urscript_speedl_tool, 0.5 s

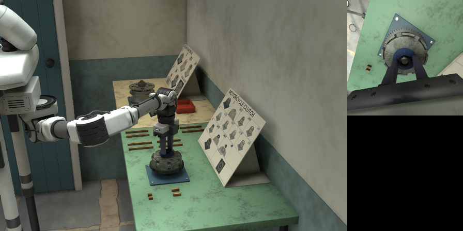R -33 734 1447, 0 100 0, 58 0 82, 35. Base. Camera 848, 0 38 93, 100 1 0

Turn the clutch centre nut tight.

speedl(in_tool([0.000, -0.001, -0.001, 0.01, 0.00, -2.08]), a=5)
rq_move(174)
set_base([0.000, 0.000, 0.000])
